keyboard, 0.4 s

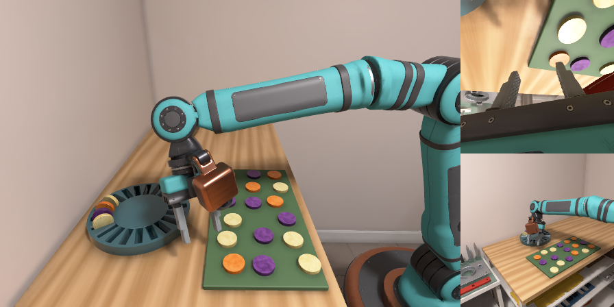R -53 372 393, 21 90 -37, 86 1 51, 58. Base. Camera 455, 1 45 89, 100 -1 0

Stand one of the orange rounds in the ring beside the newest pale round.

> d49 f25 s13 k13 e1 l7
